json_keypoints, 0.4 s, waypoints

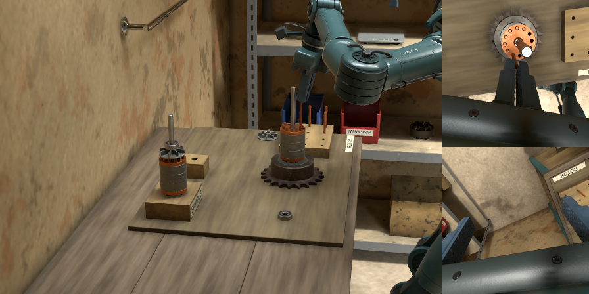R 290 -202 1194, 0 0 -100, 0 100 0, 110. L 389 257 1045, 23 -2 -97, -9 -100 0, 4. Base. Camera -180 1789 1579, 42 -82 -38, -89 -45 -2
{"right": {"points": [289.5, -201.8, 1314.4, 289.6, -266.9, 1194.4, 289.5, -136.9, 1194.4]}, "left": {"points": [361.5, 259.7, 1162.1, 387.9, 245.0, 1045.3, 390.1, 269.3, 1045.3]}, "base": [0.0, 0.0, 0.000]}

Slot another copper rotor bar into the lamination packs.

{"right": {"points": [289.6, -201.8, 1314.3, 289.7, -266.8, 1194.3, 289.5, -136.8, 1194.3]}, "left": {"points": [361.5, 260.0, 1109.4, 387.9, 247.1, 992.6, 389.8, 267.4, 992.6]}, "base": [-0.6, 0.0, 0.000]}
